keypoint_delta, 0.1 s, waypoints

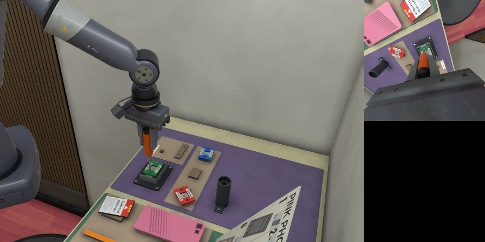R -83 575 716, 0 100 -1, -87 1 50, 23. Base. Camera 714, 1 57 82, 100 -1 0

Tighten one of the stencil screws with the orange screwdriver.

R501504499477500491527500513 B500500500
